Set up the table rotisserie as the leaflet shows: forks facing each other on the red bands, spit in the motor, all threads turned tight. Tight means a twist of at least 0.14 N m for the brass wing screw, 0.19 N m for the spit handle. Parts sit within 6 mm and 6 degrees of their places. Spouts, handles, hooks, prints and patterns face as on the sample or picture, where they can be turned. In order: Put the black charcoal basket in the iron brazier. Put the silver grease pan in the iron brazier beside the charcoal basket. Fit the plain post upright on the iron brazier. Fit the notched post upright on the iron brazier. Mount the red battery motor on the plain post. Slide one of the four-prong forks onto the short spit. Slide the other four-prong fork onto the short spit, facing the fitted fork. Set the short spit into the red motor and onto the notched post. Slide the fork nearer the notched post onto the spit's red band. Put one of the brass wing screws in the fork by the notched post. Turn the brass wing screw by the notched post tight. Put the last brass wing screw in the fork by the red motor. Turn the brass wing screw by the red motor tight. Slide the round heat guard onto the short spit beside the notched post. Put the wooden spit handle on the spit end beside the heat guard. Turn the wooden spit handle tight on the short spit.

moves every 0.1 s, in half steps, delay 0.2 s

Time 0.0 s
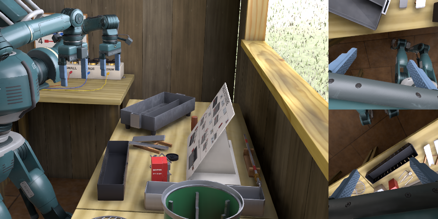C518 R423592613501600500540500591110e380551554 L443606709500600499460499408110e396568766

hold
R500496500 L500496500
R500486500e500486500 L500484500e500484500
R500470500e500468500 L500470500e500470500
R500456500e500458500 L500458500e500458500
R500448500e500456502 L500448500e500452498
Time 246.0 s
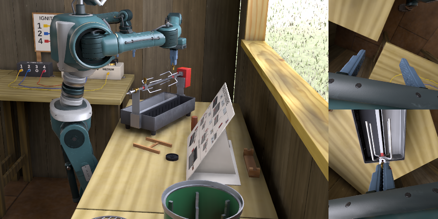C518 R514607770502600501409501542003e504563695 L451610825502600500401502487076e380570848

R504514500
R506528502498500502500
R504528502
R502520502
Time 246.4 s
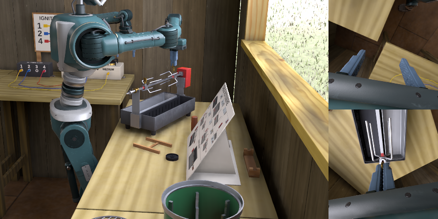C518 R514609770502600501409501542003e504564695 L451610825502600500401502487076e380570848

R500508500
hold
hold
R500500500
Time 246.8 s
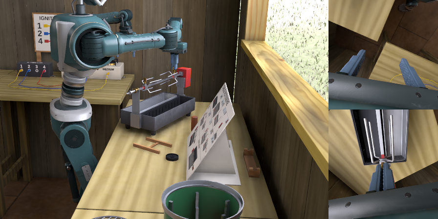C518 R515613770501600500409501542003e504566696 L451610825502600500401502487076e380570848

R500502500
R498506500
R498510500
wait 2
R500502500
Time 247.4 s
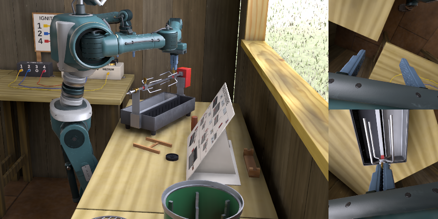C518 R515614770501600500409501542003e504567696 L451610825502600500401502487076e380570848

hold
R500502500500508500500
R500502500500546500500
R500502500500586500500
R500502500500608500500
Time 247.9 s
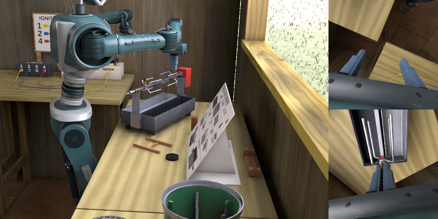C518 R515614770501600500412501547003e504567696 L451610825502600500401502487076e380570848

R500502500500614500500
R500502500500614500500
R500502500500612500500
R500502500500614500500
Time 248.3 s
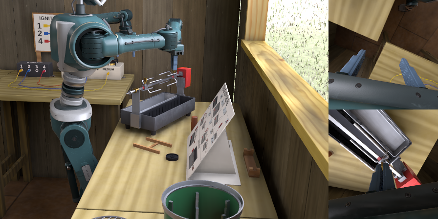C518 R515614770501600500470500595003e504567696 L451610825502600500401502487076e380570848

R500502500500614500500
R500502500500614500500
R500502500500614500500
R500502500500614500500
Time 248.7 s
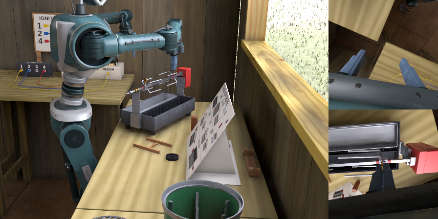C518 R515614770501600500549500587003e504566696 L451610825502600500401502487076e380570848

R500502500500612500500
R500502500500612500500
R500502498500614500500
R500502498500614500500
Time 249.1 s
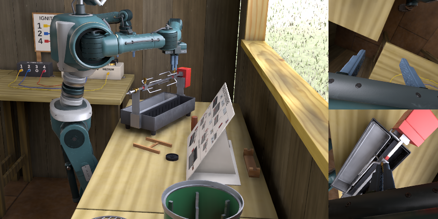C518 R515614770501600500597499524003e504566696 L451610825502600500401502487076e380570848

R500502500500612500500
R500502500500614500500
R500502500500614500500
R500502500500614500500
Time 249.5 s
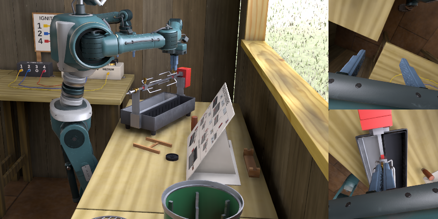C518 R515614770501600500584499445003e504566696 L451610825502600500401502487076e380570848

R498502500500612500500
R498502500500612500500
R498500500500612500500
R500500502502614502500e500506498
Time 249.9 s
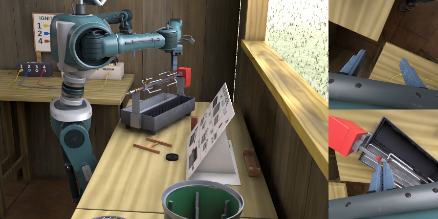C518 R515614770501600500517500401003e504566696 L451610825502600500401502487076e380570848

R500500502502614502500 Le500500500
R498500500500612502500e500504498
R498502502500612500500
R498502500500612500500
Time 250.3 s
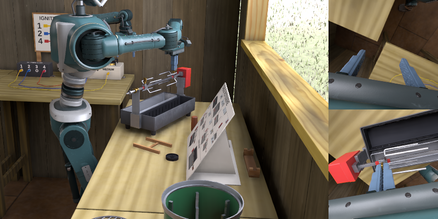C518 R515614770501600500439501421003e504566696 L451610825502600500401502487076e380571849

R500500502500606500500
R500500502500568502500
hold
R500500500502504500500
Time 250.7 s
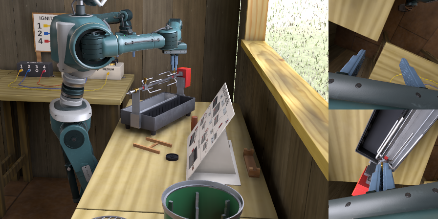C518 R515614770501600500401501485003e504566696 L451610825502600500401502487076e380571849

hold
hold
R500500500500500500537
hold
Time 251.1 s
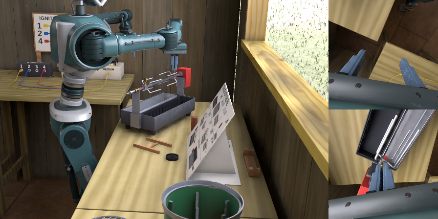C518 R515614770501600501401501490003e504566696 L451610825502600500401502487076e380571849

hold
R500500500
hold
hold
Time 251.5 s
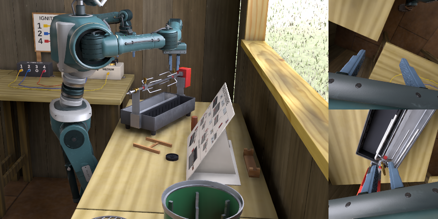C518 R515614770501600501401501490027e504566696 L451610825502600500401502487076e380571849

hold
hold
R500500500500454500500
R500500500500406500500
R500500500500386500500
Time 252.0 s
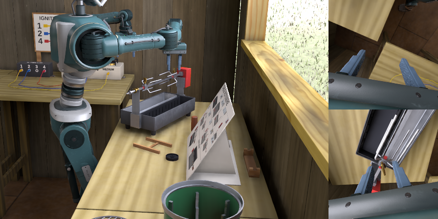C518 R515614770501600501401501490040e504566696 L451610825502600500401502487076e380571849

R500500500500386500500
R500500500500386500500
R500500500500384498500
R500500500500384498500
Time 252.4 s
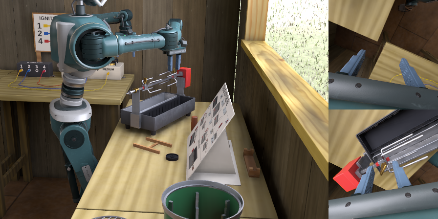C518 R515614770501600501426501432040e504566696 L451610825502600500401502487076e380571849

R500500500500386500500
R500500500500386500500
R500500502500386500500
R500500500500384498500
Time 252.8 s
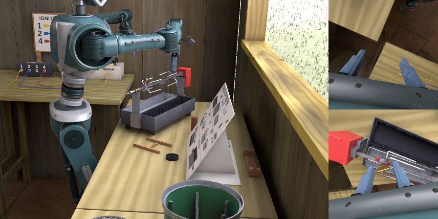C518 R515614770501600500511500401040e504566696 L451610825502600500401502487076e380571849

R500500500500384500500
R500500500500386500500
R500500500500386500500
R500500500500384500500
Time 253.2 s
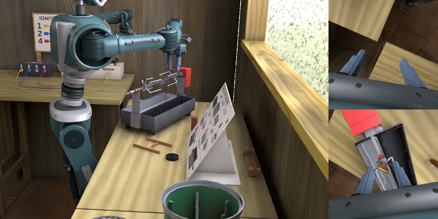C518 R515614770501600500582499442040e504566696 L451610825502600500401502487076e380571849

R500500500500384500500
R500500500500386500500
R500500500500386500500
R500500500500386500500
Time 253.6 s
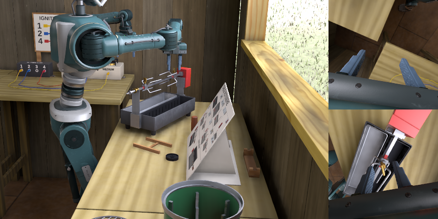C518 R515614770501600500598499522040e504566696 L451610825502600500401502487076e380571849

R500500500500384500500
R500500500500384500500
R500500500500386500500
R500500500500386500500
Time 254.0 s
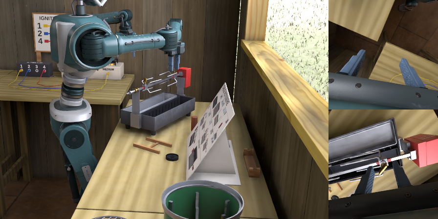C518 R515614770501600500549500587040e504566696 L451610825502600500401502487076e380571849

R500500500500384500500
R500500500500384500500
R500500500500386500500
R500500500500386500500
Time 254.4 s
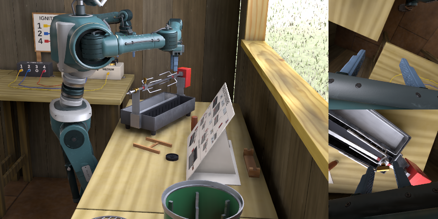C518 R515614770501600500468500595040e504566696 L451610825502600500401502487076e380571849

R500500500500392500500
R500500500500432500500
R500500500500474500500
hold
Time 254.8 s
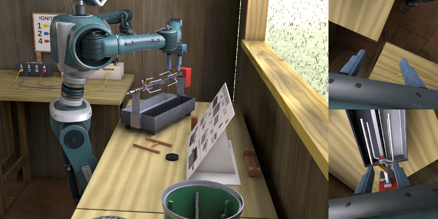C518 R515614770501600500409501542040e504567696 L451610825502600500401502487076e380571849

hold
R500500500500500500460
hold
hold
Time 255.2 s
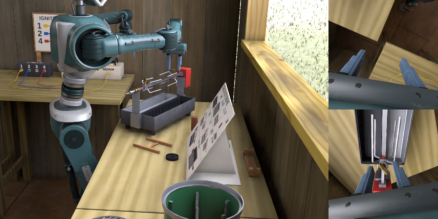C518 R515614770501600500405501531040e504567696 L451610825502600500401502487076e380571849

hold
hold
hold
hold
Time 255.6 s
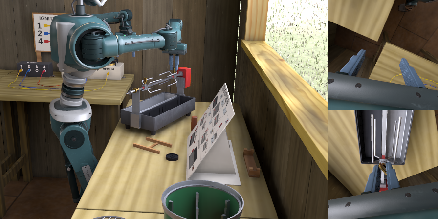C518 R515614770501600500405501531010e504567696 L451610825502600500401502487076e380571849

hold
hold
hold
R500500500500544500500
R500500500500588500500
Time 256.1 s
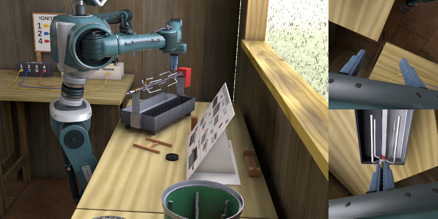C518 R515614770501600500405501531003e504567696 L451610825502600500401502487076e380571849

R500500500500606500500
R500500500500606500500
R500500500500606500500
R500500500500608500500
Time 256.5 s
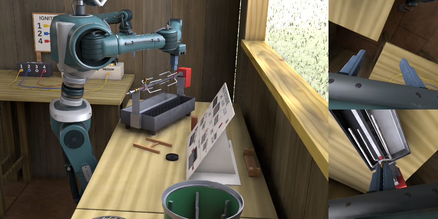C518 R515614770501600500439500579003e504566696 L451610825502600500401502487076e380571849

R500500500500608500500
R500500500500608500500
R500500500500608500500
R500500498500608500500
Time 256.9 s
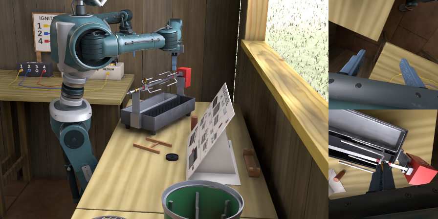C518 R515614770501600500512500599003e504566696 L451610825502600500401502487076e380571849

R500500498500606500500e502506502
R500500500500606500500 Le498496500
R500502500500608500500
R500500500500608500500
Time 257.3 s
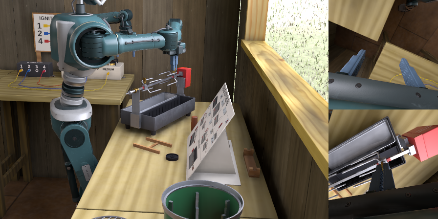C518 R515614770501600500572499570003e504567696 L451610825502600500401502487076e380570848

R500500500500608502500
R500500500500608502500
R500500500500608500500
R500500500500606500500
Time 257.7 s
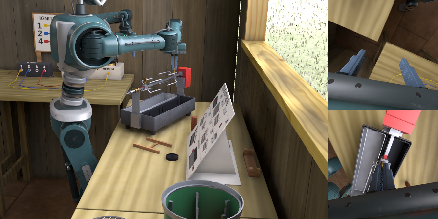C518 R515614770501600501599499488003e504568696 L451610825502600500401502487076e380570848

R498500500500606500500
R498500500500608502500
R500500500500608502500
R500500500500608502500
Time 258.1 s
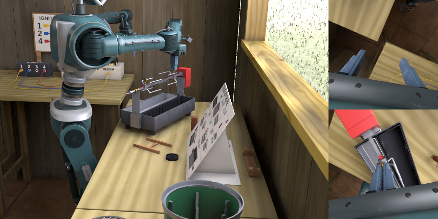C518 R515614770501600501563500422003e504568696 L451610825502600500401502487076e380570848

R500500500500606500500
R498500500500606500500
R498500500500608500500
R500500502500608502500
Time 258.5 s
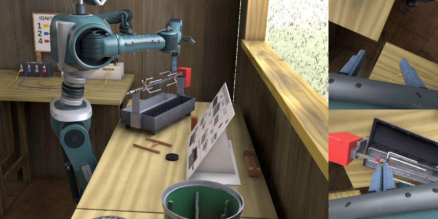C518 R515614770501600500499500400003e504568696 L451610825502600500401502487076e380570848

R500500502500608502500
R498500502500608500500
R498500500500606500500
R498500500502600500500
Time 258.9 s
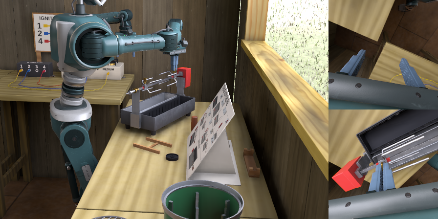C518 R515614770501600500429501430003e504568696 L451610825502600500401502487076e380570848

R500500500502564500500
hold
R500500502500504502500
hold
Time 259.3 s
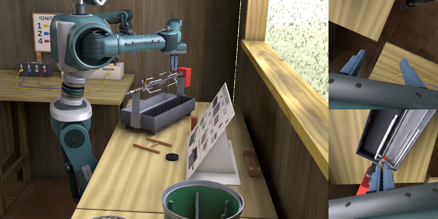C518 R515614770502600500401502489003e504568696 L451610825502600500401502487076e380570848

hold
R500500500500500500537
hold
hold
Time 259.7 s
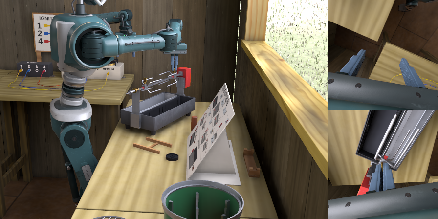C518 R515614770501600500401501490003e504568696 L451610825502600500401502487076e380570848

R500500500
hold
hold
hold
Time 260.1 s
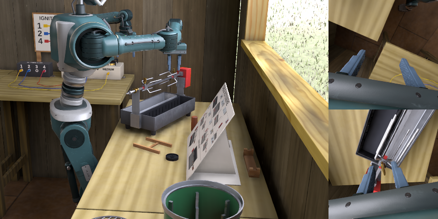C518 R515614770501600500401501490035e504568696 L451610825502600500401502487076e380570848

hold
R500500500500454500500
R500500500500406500500
R500500500500386500500
R500500500500386500500
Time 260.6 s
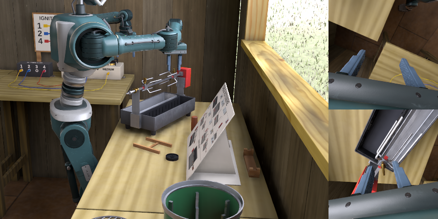C518 R515615770501600500402501478040e504568696 L451610825502600500401502487076e380570848

R500500500500386500500
R500500500500384500500
R500500500500384500500
R500500500500386500500
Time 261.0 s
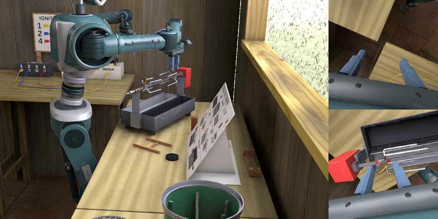C518 R515614770501600500460500408040e504567696 L451610825502600500401502487076e380570848

R500500500500386500500
R500500500500386500500
R500500500502384500500
R500500500502384500500
